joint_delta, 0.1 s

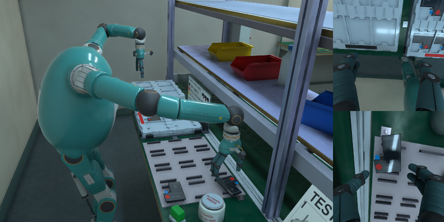R joints 72 73 -68 49 96 -81 160, 521 -570 59, 1 -1 -100, -98 -20 -1, 86, tips 0 -52 145, 12 52 147, -12 51 146. L joints 80 99 -54 131 -71 91 -36, 322 318 211, 0 1 -100, 0 -100 -1, 126, tips 0 76 146, 12 -74 147, -12 -74 147. Torso joints 474. Base. Camera 75 -1392 709, 22 89 -40, 97 -23 1

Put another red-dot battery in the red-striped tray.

R496491498490495505488499t500500500i500500500m500500500 Lt500500500i500500500m500501500 B500500500
